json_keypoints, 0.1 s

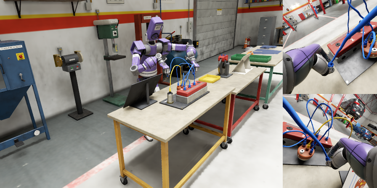R 489 -106 217, 16 5 -99, 98 -15 15, 1, tips 14 35 124, 19 58 125, 6 44 67, -10 38 58. L 525 226 182, -4 -21 -98, -99 -9 6, 6, tips 15 -33 124, 15 -62 125, 7 -45 63, -10 -38 59. Base. Camera 2104 -1341 791, -82 46 -35, 51 86 -7
{"right": {"points": [469.9, -112.7, 335.3, 479.1, -104.5, 215.5, 499.6, -107.8, 218.7], "thumb": [13.9, 34.8, 123.9], "index": [18.8, 57.8, 125.2], "middle": [6.1, 43.7, 66.6], "ring": [-9.9, 37.9, 58.2]}, "left": {"points": [529.6, 251.4, 299.2, 512.4, 224.9, 182.7, 537.9, 227.3, 181.2], "thumb": [14.7, -32.7, 123.9], "index": [15.3, -62.2, 125.0], "middle": [6.9, -44.6, 63.0], "ring": [-9.8, -37.7, 58.9]}, "base": [0.0, 0.0, 0.000]}

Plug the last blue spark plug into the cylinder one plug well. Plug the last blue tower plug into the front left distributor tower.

{"right": {"points": [478.8, -126.1, 347.2, 490.9, -101.3, 230.0, 510.5, -106.1, 232.8], "thumb": [18.2, 53.5, 117.3], "index": [19.6, 38.5, 116.9], "middle": [6.1, 43.6, 67.0], "ring": [-9.9, 37.8, 58.2]}, "left": {"points": [551.8, 250.7, 304.0, 538.6, 213.5, 190.2, 558.5, 215.0, 189.2], "thumb": [17.5, -52.6, 116.4], "index": [18.8, -42.4, 117.3], "middle": [6.9, -44.6, 62.9], "ring": [-9.8, -37.6, 58.9]}, "base": [0.2, -0.2, 0.000]}
